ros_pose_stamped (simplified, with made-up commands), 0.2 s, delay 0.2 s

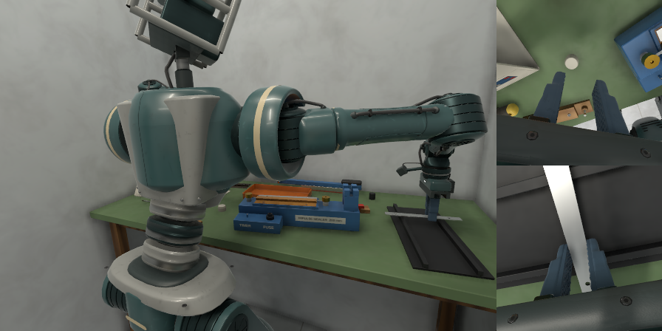R 485 -512 37, -1 0 -100, 98 20 -1, 19. L 349 130 185, 0 0 -100, -56 -83 0, 33. Base. Camera -404 -421 391, 83 51 -23, 51 -86 -6
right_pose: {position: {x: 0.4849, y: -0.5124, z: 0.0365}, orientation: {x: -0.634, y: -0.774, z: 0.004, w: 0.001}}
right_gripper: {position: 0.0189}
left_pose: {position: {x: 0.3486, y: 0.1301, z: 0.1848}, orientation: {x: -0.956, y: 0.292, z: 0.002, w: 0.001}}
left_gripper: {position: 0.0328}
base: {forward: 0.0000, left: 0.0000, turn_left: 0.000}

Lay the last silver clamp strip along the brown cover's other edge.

right_pose: {position: {x: 0.4849, y: -0.5124, z: 0.1154}, orientation: {x: -0.634, y: -0.774, z: 0.003, w: 0.001}}
right_gripper: {position: 0.0000}
left_pose: {position: {x: 0.3484, y: 0.1302, z: 0.1848}, orientation: {x: -0.956, y: 0.292, z: 0.002, w: 0.002}}
